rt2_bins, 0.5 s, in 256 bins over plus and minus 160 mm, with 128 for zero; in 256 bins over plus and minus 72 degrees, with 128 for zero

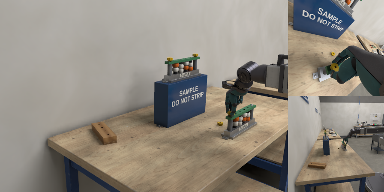R 667 -78 120, 0 1 -100, 83 -56 0, 21, tips 15 30 121, 24 65 123, 6 68 123, -8 28 66, -17 31 57. Base. Camera -79 921 526, 79 -55 -27, -58 -82 0

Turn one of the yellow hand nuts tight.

0 129 127 128 128 127 26 239 128 127 128 128 129 128 128 129 129 128 128 127 128 128 128 128 128 128
